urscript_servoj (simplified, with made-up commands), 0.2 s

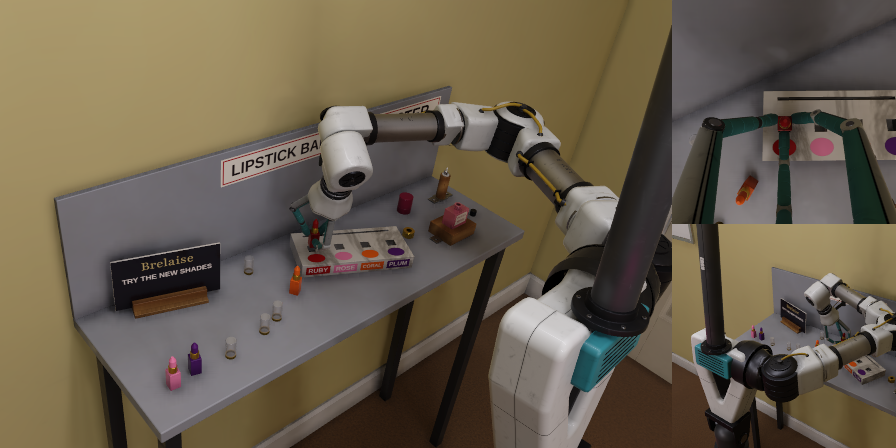R joints 101 32 -90 100 -114 95 34, 626 -105 71, 42 -23 -88, -79 -56 -24, 17, tips 0 -14 199, 14 9 199, -12 7 199. Torso joints 277. Base. Camera -152 680 858, 56 -61 -56, -68 -73 11
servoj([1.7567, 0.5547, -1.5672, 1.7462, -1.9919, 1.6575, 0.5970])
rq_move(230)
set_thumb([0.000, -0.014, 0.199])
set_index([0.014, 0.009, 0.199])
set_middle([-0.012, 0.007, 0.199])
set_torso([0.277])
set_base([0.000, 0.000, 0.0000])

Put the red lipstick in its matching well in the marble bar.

servoj([1.7543, 0.5515, -1.5680, 1.7446, -1.9936, 1.6599, 0.6065])
rq_move(251)
set_thumb([0.000, -0.006, 0.196])
set_index([0.003, -0.001, 0.194])
set_middle([-0.004, 0.003, 0.195])
set_base([0.000, 0.000, 0.0002])
